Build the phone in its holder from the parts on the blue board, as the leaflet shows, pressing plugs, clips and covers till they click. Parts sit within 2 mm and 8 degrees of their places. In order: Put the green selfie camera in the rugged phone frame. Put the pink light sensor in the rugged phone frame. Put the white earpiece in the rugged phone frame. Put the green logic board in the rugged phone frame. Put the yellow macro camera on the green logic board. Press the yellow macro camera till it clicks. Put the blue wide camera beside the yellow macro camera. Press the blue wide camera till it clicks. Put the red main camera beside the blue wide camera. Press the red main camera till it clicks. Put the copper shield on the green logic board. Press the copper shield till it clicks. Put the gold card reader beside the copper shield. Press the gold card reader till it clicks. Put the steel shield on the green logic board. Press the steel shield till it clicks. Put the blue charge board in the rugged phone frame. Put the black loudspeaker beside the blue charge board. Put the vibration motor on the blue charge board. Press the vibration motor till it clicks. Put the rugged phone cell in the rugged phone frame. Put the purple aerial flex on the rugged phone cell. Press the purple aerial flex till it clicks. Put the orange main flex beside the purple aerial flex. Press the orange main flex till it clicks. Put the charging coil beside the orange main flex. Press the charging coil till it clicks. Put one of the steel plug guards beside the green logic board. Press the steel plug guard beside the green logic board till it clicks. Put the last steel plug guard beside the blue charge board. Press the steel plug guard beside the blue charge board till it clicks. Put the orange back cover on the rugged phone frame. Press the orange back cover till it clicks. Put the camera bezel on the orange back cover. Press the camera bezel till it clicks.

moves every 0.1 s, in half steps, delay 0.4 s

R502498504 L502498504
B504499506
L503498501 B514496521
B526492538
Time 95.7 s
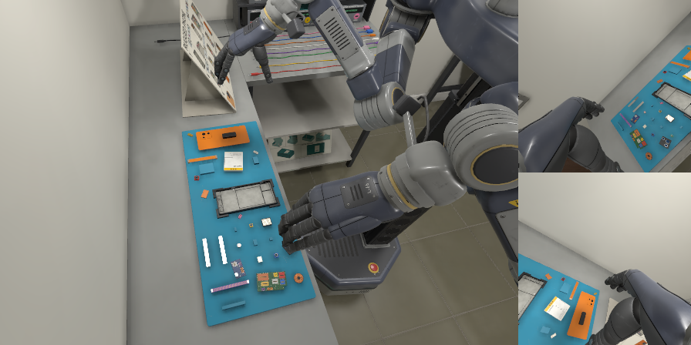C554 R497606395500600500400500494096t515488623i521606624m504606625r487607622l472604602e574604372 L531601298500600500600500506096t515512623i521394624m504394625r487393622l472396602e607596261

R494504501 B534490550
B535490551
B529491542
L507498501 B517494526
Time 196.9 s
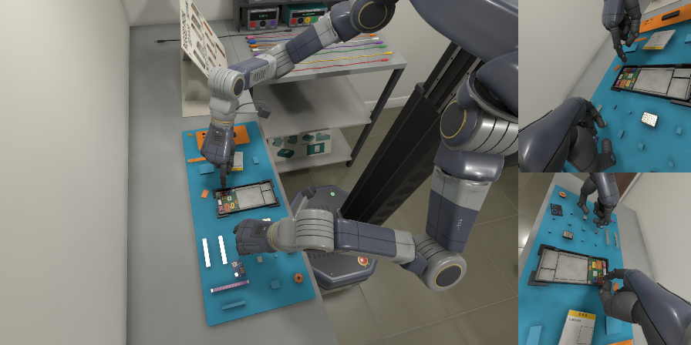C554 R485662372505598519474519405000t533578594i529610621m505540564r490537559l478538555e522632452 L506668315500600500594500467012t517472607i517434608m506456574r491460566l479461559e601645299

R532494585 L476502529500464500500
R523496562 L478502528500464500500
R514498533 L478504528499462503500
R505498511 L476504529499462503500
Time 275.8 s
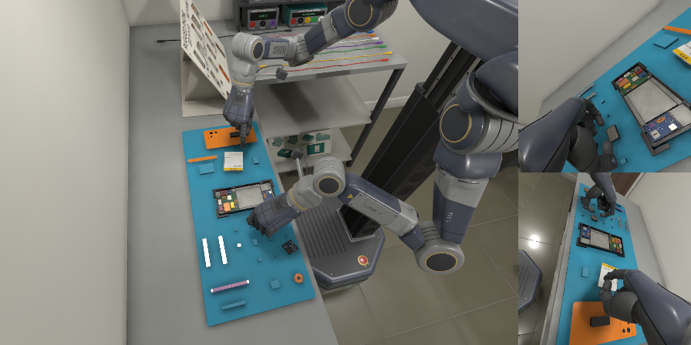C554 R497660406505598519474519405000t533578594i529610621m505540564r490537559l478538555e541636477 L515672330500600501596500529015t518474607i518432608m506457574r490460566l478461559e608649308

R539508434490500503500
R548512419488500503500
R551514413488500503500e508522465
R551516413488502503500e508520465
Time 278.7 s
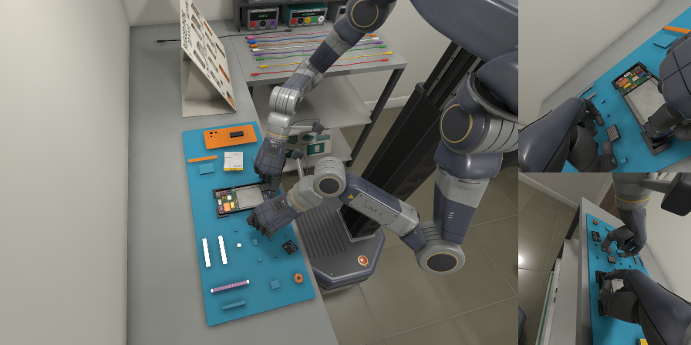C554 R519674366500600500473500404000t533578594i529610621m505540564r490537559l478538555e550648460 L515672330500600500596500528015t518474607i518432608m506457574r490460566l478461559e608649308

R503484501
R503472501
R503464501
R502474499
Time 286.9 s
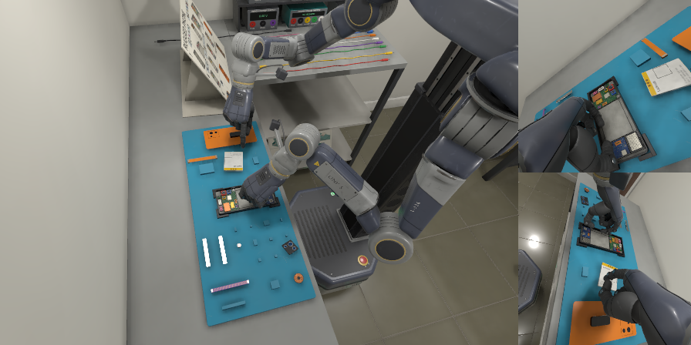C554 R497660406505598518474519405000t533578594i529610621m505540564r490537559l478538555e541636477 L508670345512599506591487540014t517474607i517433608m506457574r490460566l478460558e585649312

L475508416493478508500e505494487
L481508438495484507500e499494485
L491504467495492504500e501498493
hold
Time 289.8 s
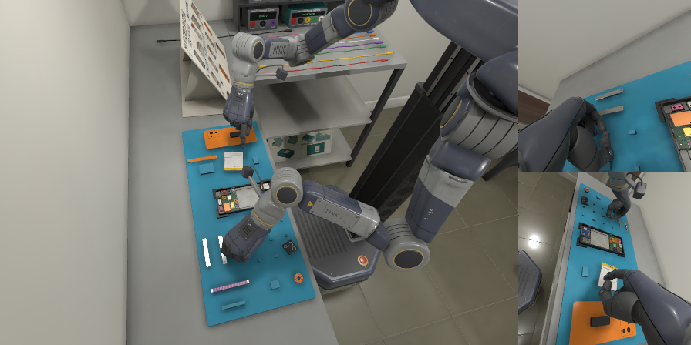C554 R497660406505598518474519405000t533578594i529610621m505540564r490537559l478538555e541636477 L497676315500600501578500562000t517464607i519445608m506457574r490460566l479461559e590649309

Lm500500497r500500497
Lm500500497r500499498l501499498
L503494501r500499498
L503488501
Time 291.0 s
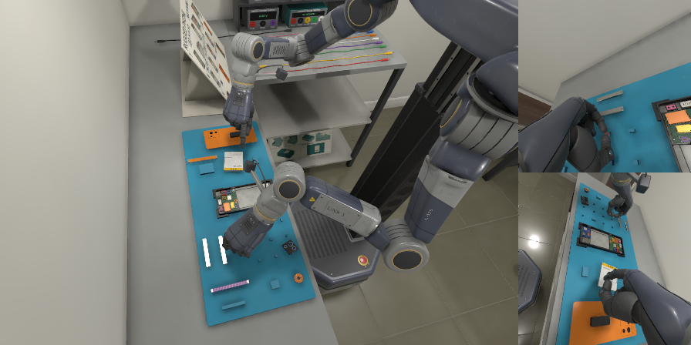C554 R497660406505598518474519405000t533578594i529610621m505540564r490537559l478538555e541636477 L499672319502600501581498558000t518465606i519445608m506456568r490459561l479460555e589649309

L547504575505528487500e505506515
L546508573505526487500e505506515
L539512561504522489500e504506513
L531512545503516492500e505504511
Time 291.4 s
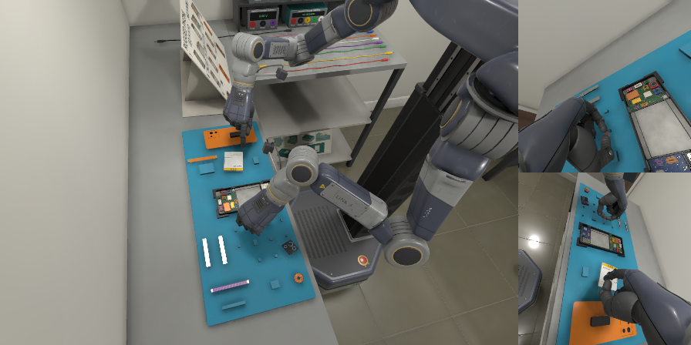C554 R497660406505598518474519405000t533578594i529610621m505540564r490537559l478538555e541636477 L509671335510599505590488542000t518465606i519445608m506456568r490459561l479460555e591650312

L518508523503508496500e503502505
L506502508
hold
hold
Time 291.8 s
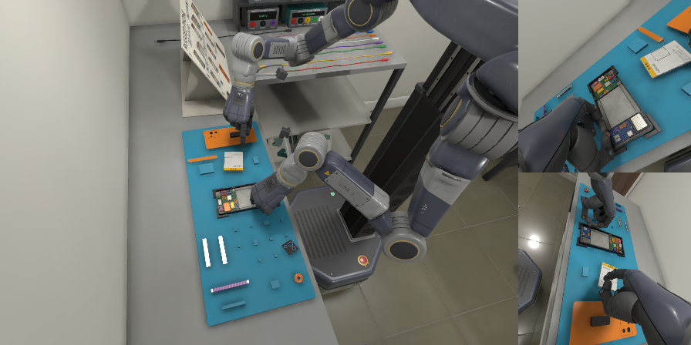C554 R497660406505598518474519405000t533578594i529610621m505540564r490537559l478538555e541636477 L517673349519598505594480526000t518465606i519445608m506456568r490459561l479460555e593652316

L501504497498500501500
L501506497497500504500
L501508497496500506500
L501508497496500506500
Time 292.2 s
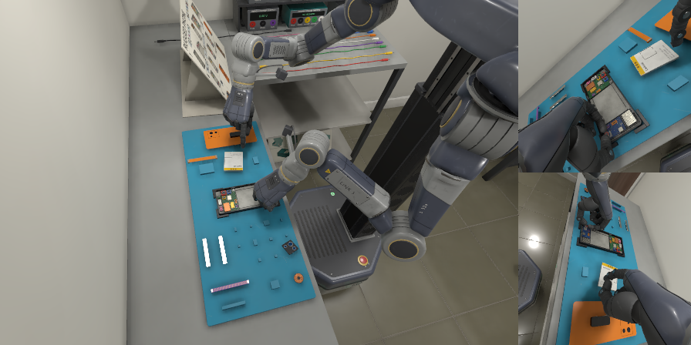C554 R497660406505598518474519405000t533578594i529610621m505540564r490537559l478538555e541636477 L518674350520598506595479525000t518465606i519445608m506456568r490459561l479460555e593652316

L501506497498500505500
L501504497497500504500
L502502499
hold
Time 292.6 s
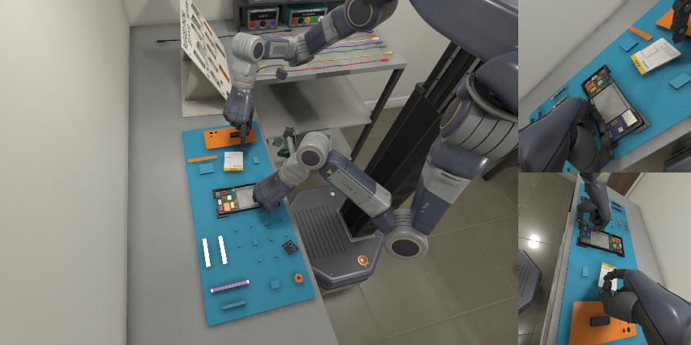C554 R497660406505598518474519405000t533578594i529610621m505540564r490537559l478538555e541636477 L518675349517599503595483525000t518465606i519445608m506456568r490459561l479460555e596653318

hold
Li500502499
Lt500499500i500501500
Lt500501500i500499500
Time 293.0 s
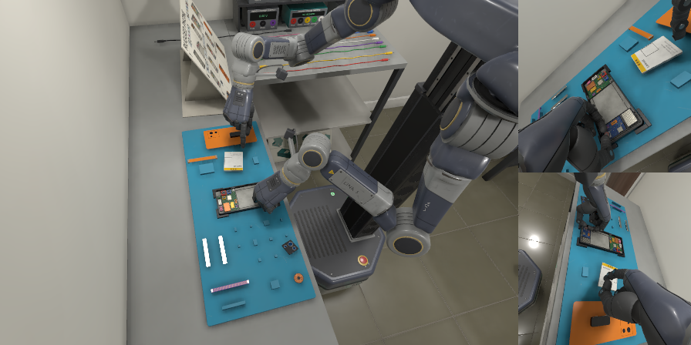C554 R497660406505598518474519405000t533578594i529610621m505540564r490537559l478538555e541636477 L517676349515599502595485526000t518465606i519446608m506456568r490459561l479460555e597653319

Lt500502500i500498500
Lt500504500i500496500
hold
Lt500503500
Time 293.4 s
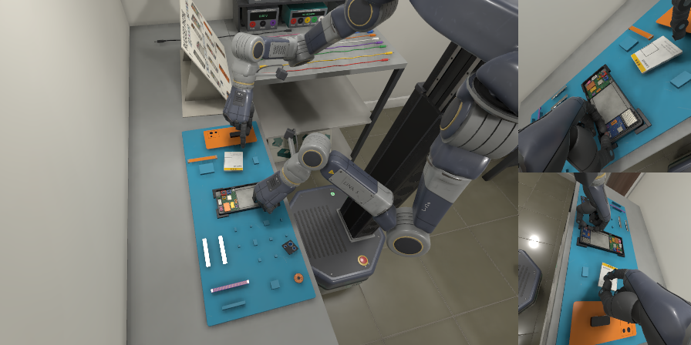C554 R497660406505598518474519405000t533578594i529610621m505540564r490537559l478538555e541636477 L517676349515599502595485526000t518466606i519446608m506456568r490459561l479460555e597653319

Li500499500
hold
L502494499t500501501
L502488499t500501501
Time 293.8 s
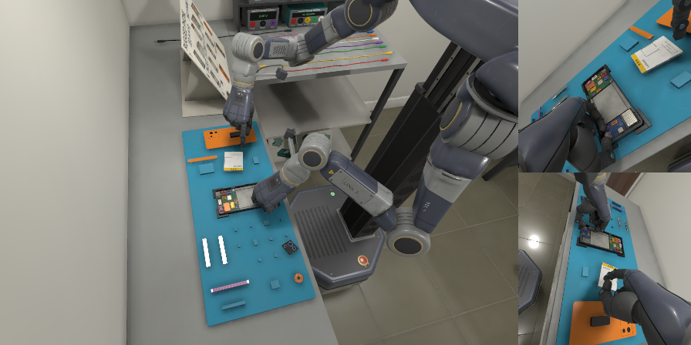C554 R497660406505598518474519405000t533578594i529610621m505540564r490537559l478538555e541636477 L517676349515599502595485526006t518469606i519442608m506456568r490459561l479460555e597653319

L503482501t500499501i499498500m500500502r500500502l500500501
L502480499501502502500t500497500m500501504l500501502
L498480487499506503500m500501505l500501503
R505500496 L494480474499512503500r500500502
R514500478 L489480459500520504500m500500502r500500502l500500502
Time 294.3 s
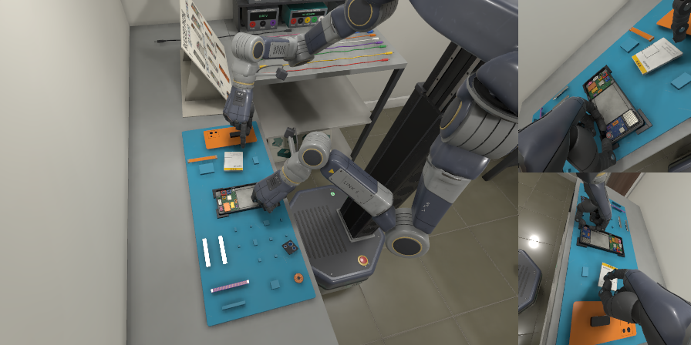C554 R497660406505598518474519405000t533578594i529610621m505540564r490537559l478538555e541636477 L517674349515599502595485526006t518470607i519441608m506456568r490459562l479460555e596653318

R524502457 L485478445501528506500r500500502
R537502433 L483478437502532508500m500499501l500500501
R547504417 L482478431501536511500
R551504409e468502456 L481480429503536510500m500500501e514476447
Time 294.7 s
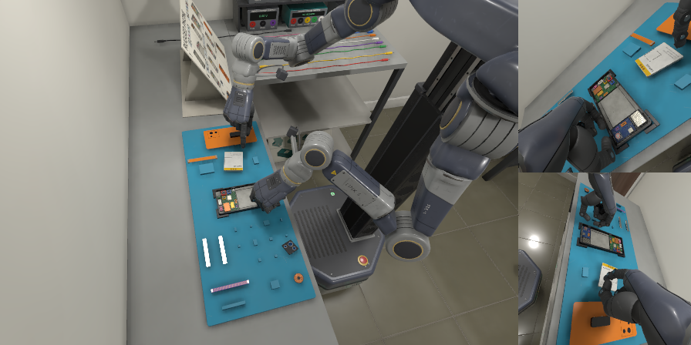C554 R497660405505598518474519405000t533578594i529610621m505540564r490537559l478538555e541636477 L516670345514599501597487519004t518467607i518439608m506457573r490459564l479461558e595652316

R550504409e463498451 L480484430502536508500
R549504412e464498444 L479486434502534508500
R548506415 L483490442503530507500
R541504429 L488494457503522505500
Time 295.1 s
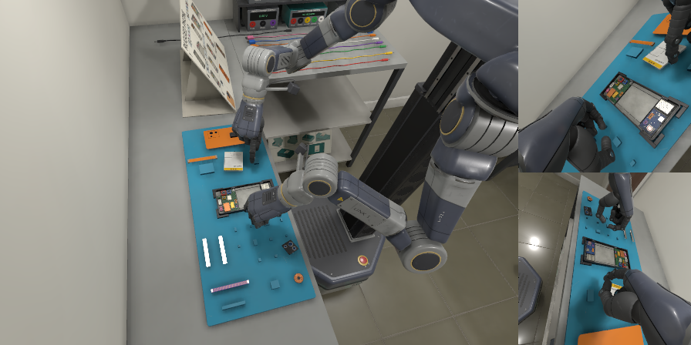C554 R507661387505598519474519405000t533578594i529610621m505540564r490537559l478538555e536638468 L511665329506600499599494491004t518467606i518439608m506456574r490459565l478461559e599648305

R532502447 L492498470503516505500
R516500474 L498500486
R506498495
hold
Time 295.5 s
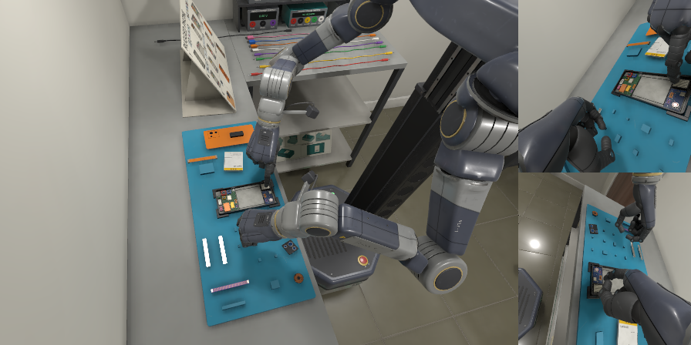C554 R517663369505598519474520405000t533578594i529610621m505540564r490537559l478538555e529637455 L507663316501600500595499469004t518467606i518439608m506457574r490459565l478461559e600643296

hold
hold
hold
L502498504
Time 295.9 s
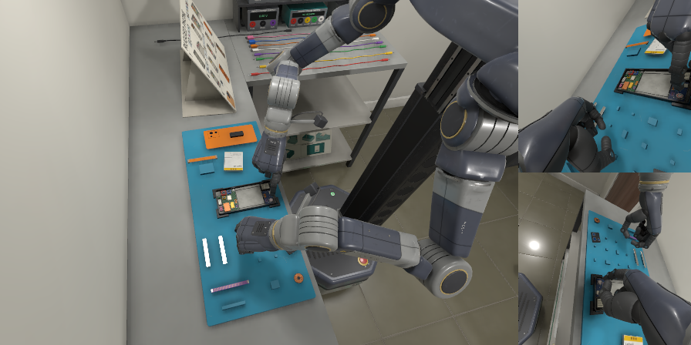C554 R519663366505598519474519405000t533578594i529610621m505540564r490537559l478538555e527637452 L506663314500600500594500466004t518467606i518439608m506457574r490459565l478461559e601642295

L502498504500502500500
hold
L501500502
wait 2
R501514502
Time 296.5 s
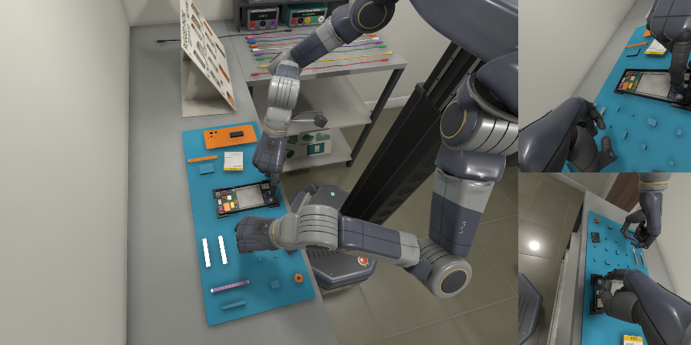C554 R519663366505598518474519405000t533578594i529610621m505540564r490537559l478538555e528637452 L506663315500600500594500465004t518467606i518439608m506457574r490459565l478461559e600642295

R499528503
R499528503
R501522502
R503516501
R501514502
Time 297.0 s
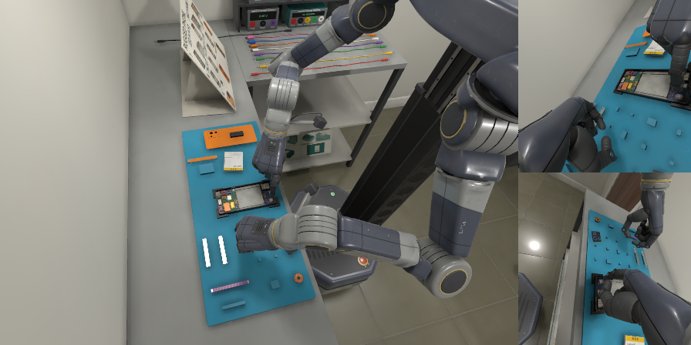C554 R519665366505598519475519405000t533578594i529610621m505540564r490537559l478538555e528638453 L506663315500600500594500465004t518467606i518439608m506457574r490459565l478461559e600642295

R501518502
R504526503
R502536504
R502544504e505504502 L500500500
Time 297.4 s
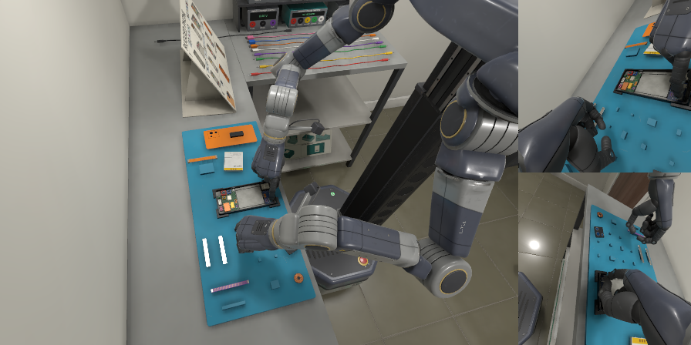C554 R518670366505598518474519405000t533578594i529610621m505540564r490537559l478538555e532640454 L506663315500600500594500465004t518467606i518439608m506457574r490459565l478461559e600642295

R502544504i500499501
R501532502i499499501
R502512504
R503494505
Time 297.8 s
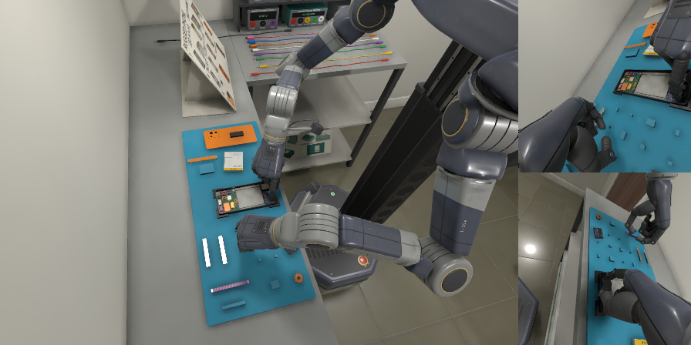C554 R518672366504599512474513404000t533578594i529611620m505540564r490537559l478538555e535642456 L507663315500600500594500465004t518467606i518439608m506457574r490459565l478461559e600642295

R502480504i499498502
R502468504
R504458503
R504460503i500500499
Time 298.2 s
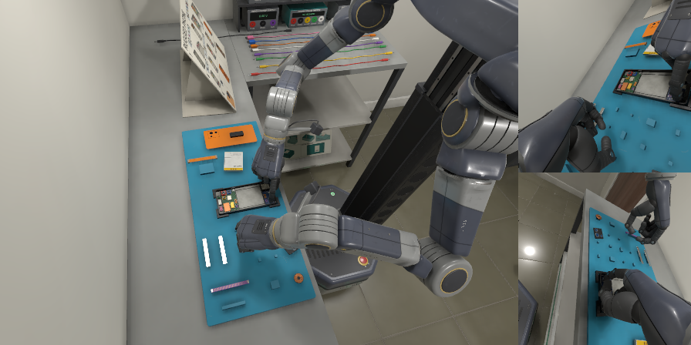C554 R518671366505599514474514404000t533578594i529611621m505540564r490537559l478538555e534641456 L506663315500600500594500465004t518467606i518439608m506457574r490459565l478461559e600642295

R503476501
hold
R501498502
hold
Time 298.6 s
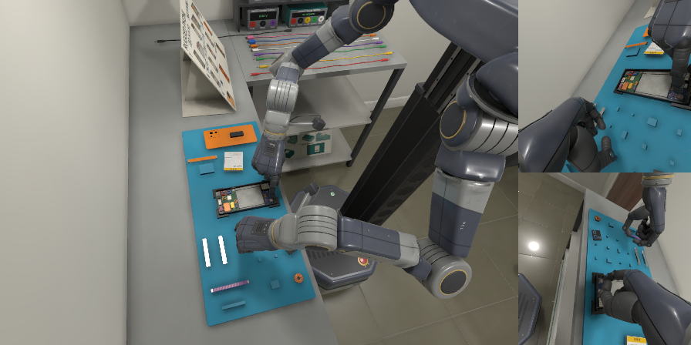C554 R518664366505598518474519405000t533578594i528609622m505540564r490537559l478538555e529638453 L506663315500600500594500465004t518467606i518439608m506457574r490459565l478461559e600642295

hold
hold
hold
R502500504
hold
